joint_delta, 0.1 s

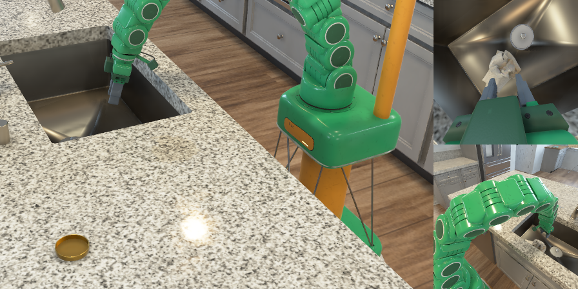R joints 6 11 16 24 -40 13 22, 675 -215 904, 23 -8 -97, -33 -94 0, 43. Camera 1271 1401 1856, -43 -72 -54, -88 48 5

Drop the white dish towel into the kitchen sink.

R500500500500500500500527
